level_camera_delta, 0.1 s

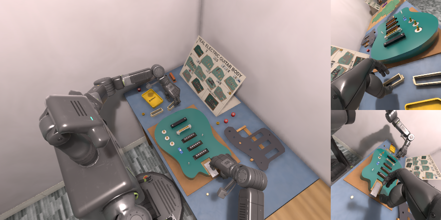R 149 877 243, 0 100 0, -53 0 85, 27, tips 15 25 124, 23 67 126, 6 68 125, -10 41 66, -22 39 59. L -46 1017 720, 0 100 0, -76 0 65, 33, tips 15 -23 124, 24 -71 125, 7 -71 125, -10 -40 66, -21 -40 59. Base. Camera 1890, -7 84 54, 100 9 0

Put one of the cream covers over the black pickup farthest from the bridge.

Rt500500500i500500500r500500500l500500500 L501515501500501500501t500500500i500500500m500500500r500500500l500500500 B500500500
